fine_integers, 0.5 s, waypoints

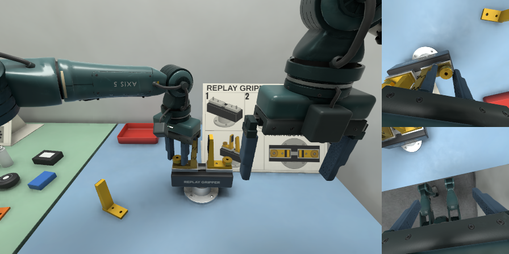R 325 -137 1034, 0 0 -100, 0 -100 0, 110. L 512 41 906, 0 1 -100, 50 87 1, 33. Base. Head 1 29. Camera 120 1 1219, 87 1 -49, 1 -100 0
32459,-13742,103379,-31412,8,8,11000,51176,4083,90617,8153,30337,156,3329,0,0,0,101,5077

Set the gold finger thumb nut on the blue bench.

32455,-13745,103377,-31413,8,6,11000,51133,4003,90554,23509,20933,159,3329,-16,13,-1,102,5077
